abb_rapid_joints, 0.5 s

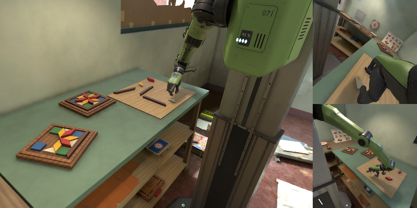R joints -64 36 27 82 24, -203 -471 51, 9 5 -99, 96 25 10, 26, tips 16 18 107, 16 75 108, 6 43 74, -10 40 66. Torso joints 844. Base. Camera 700 199 572, -66 -59 -47, -70 71 9
MoveAbsJ [-64.1,35.5,26.7,82.4,23.9], vmax, fine, tool0;
g_MoveTo 26.2;
Set_thumb [16.3,18.0,106.5];
Set_index [16.2,75.0,107.8];
Set_middle [6.1,43.5,74.3];
Set_ring [-9.7,39.9,65.6];
Set_torso [843.9];
Set_base [0.0,0.0,0.0];

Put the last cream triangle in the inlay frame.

MoveAbsJ [-64.6,35.5,27.8,80.6,24.1], vmax, fine, tool0;
g_MoveTo 25.5;
Set_thumb [16.3,19.5,106.6];
Set_index [16.1,73.6,107.8];
Set_middle [6.1,43.5,74.4];
Set_ring [-9.8,39.9,65.7];
